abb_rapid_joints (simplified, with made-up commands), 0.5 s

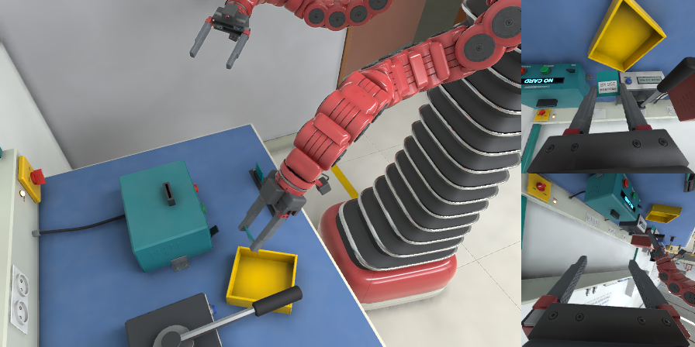R joints 15 8 1 24 68 -28 -65, 673 -36 302, 52 80 -29, -86 50 -14, 80. L joints 44 5 -26 23 -35 -25 -29, 655 358 139, 57 16 -81, -28 96 -1, 41. Torso joints 842. Camera 713 752 758, -13 -66 -74, -98 19 0
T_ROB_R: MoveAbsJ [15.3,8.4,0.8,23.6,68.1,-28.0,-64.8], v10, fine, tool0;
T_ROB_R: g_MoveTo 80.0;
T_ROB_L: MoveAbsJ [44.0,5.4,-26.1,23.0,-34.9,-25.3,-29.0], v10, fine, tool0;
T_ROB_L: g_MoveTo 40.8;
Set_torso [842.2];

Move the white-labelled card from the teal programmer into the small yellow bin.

T_ROB_L: MoveAbsJ [49.1,4.8,-23.5,22.1,-30.5,-24.9,-29.9], v150, fine, tool0;
T_ROB_L: g_MoveTo 31.1;
